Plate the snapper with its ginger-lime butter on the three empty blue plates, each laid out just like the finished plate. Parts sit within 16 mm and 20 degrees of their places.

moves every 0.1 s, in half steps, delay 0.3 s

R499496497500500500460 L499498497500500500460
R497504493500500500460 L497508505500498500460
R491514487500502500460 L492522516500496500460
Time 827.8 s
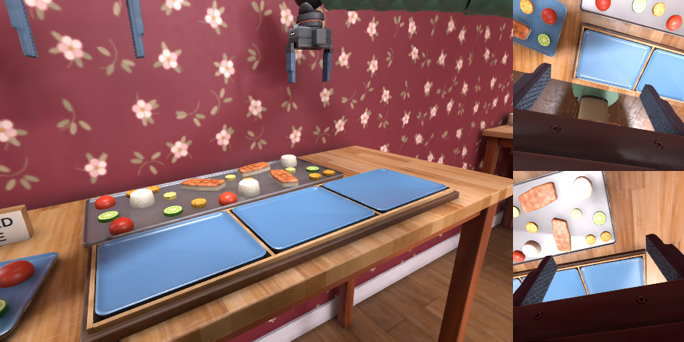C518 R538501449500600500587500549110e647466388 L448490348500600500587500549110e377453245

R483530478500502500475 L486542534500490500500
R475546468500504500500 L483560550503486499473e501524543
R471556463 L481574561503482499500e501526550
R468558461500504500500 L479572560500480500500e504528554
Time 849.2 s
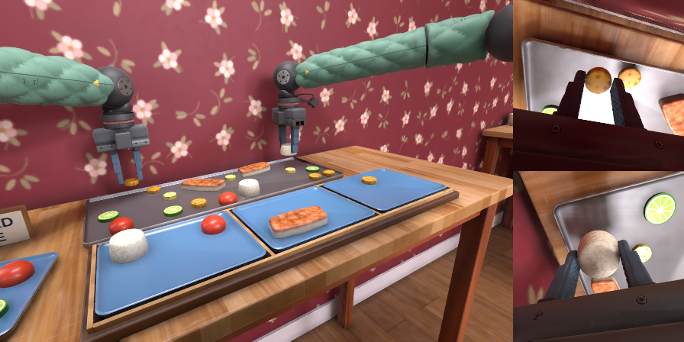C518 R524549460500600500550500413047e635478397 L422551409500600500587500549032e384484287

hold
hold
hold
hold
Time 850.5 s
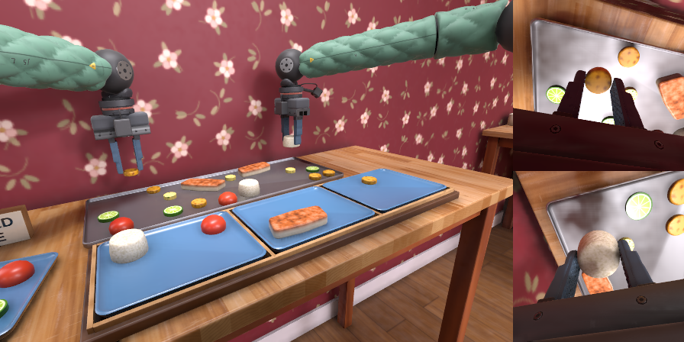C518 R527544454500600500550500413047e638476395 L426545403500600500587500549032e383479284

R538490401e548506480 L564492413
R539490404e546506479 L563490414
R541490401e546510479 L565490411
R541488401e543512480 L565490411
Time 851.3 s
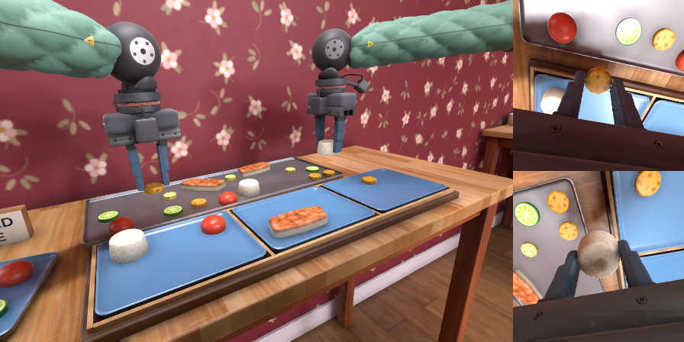C518 R544540410500600500550500413047e666477383 L455542364500600501587500549032e376472266

R512552465e507524504 L522554469
R504560486e494520510 L507562488
R500550496 L500552496
R499530497500500500509 L499532497500500500508
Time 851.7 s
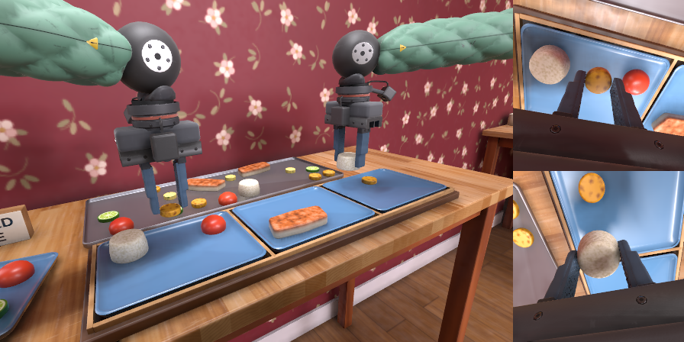C518 R550546395500600500550500413047e674481378 L465547350500600501587500549032e375471263

R500512496 L502512497
hold
R499496497 L499498497
hold
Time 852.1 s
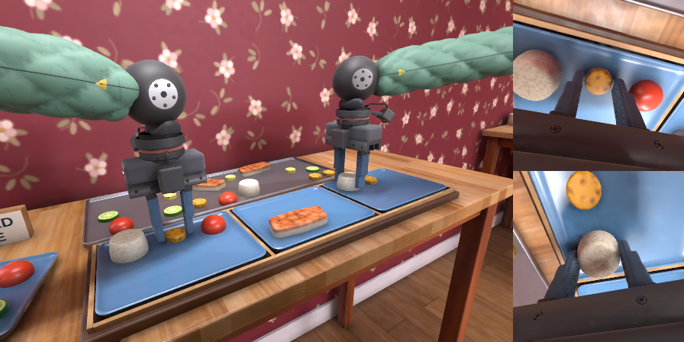C518 R550556394500600500550500413054e675484379 L465557350500600500587500549040e375476266

hold
hold
hold
R499474497 L499474497
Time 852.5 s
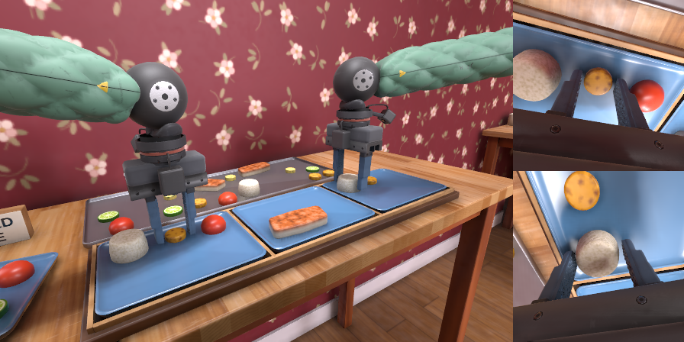C518 R550556394500600500550500413056e675485379 L466558350500600500587500549040e375476266

R498450499500500500504 L498450499500500500504
R487440509 L496434507
R473442521500496500500e464466513 L487436520e508478503
R451458540500494500500e441462527 L473450547e512486515
R436480557501494498500e423470537 L461474570e511502531
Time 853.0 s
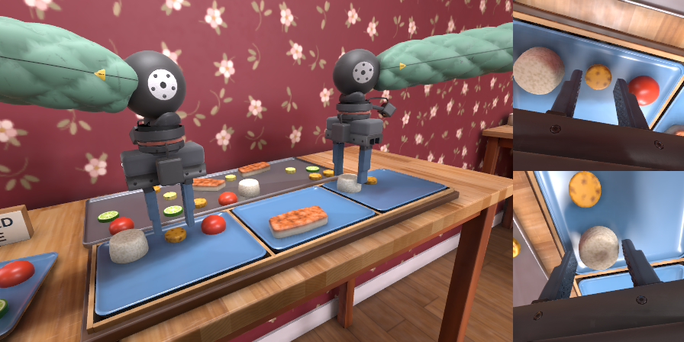C518 R550551394500600500550500413056e675484379 L465553350500600500587500549040e375474265

R425498566501494498500e412478542 L452492583e512514541
R423502570502492501500e411482541 L451502590e515518545
R424504568502492501500e410488538 L452504588e517520548
R426502565502492501500e408494537 L453504586e518522551
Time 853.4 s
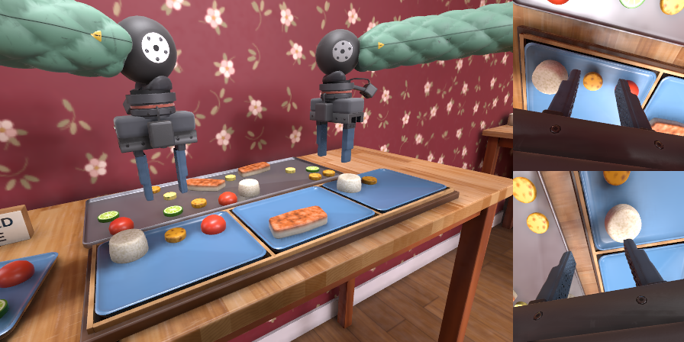C518 R541542403500600500553499415060e665476383 L460542360500600500587500549044e377471267

R427502563502492501500e408498534 L454504585e520522555
R426504565502492501500e406502533 L451504585e523524554
R424504568502492501500e402508533 L450506587e527526559
R425506566502492501500e401512530 L450508587e528528560
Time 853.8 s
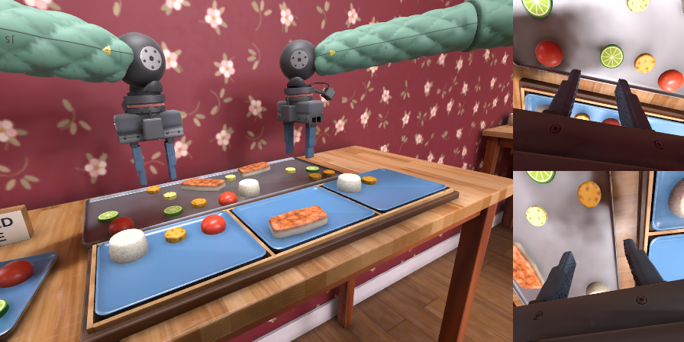C518 R524544419501600499558499418060e646473391 L450544381500600499587500549044e380474276

R429504564502492501500e404514525 L455504583e532526562
R436502557502494501500e411516522 L460504574e532526558
R453500541502496501500e428516516 L470502555
R471498524 L479498534
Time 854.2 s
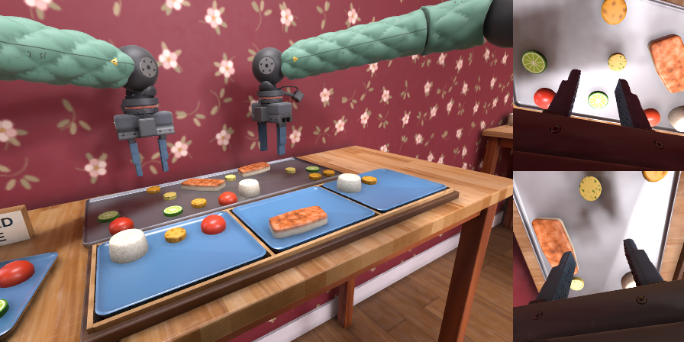C518 R508546435501600499563499422060e628473397 L439545400500600499587500549044e385477286

R487496509 L490496512
hold
hold
R499498497
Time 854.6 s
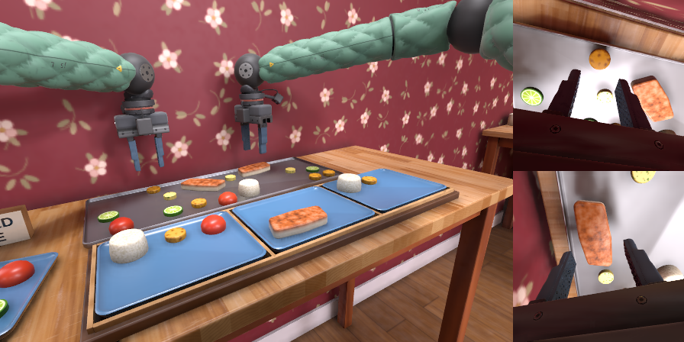C518 R497547445500600499565499424060e615474400 L433547414500600499587500549044e390480294

hold
hold
L500498500
hold
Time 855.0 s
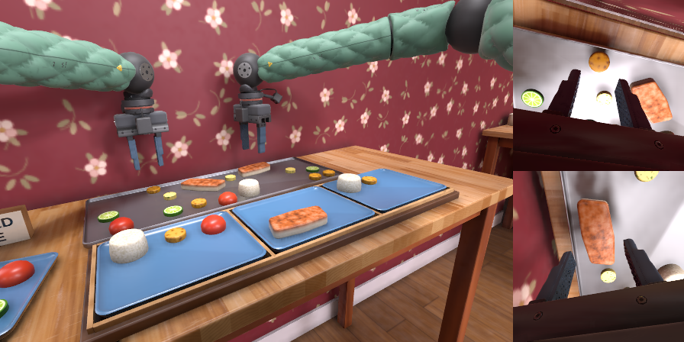C518 R497546446500600500565500424060e615474400 L432546414500600500587500549044e390480294

L499498497
hold
hold
hold
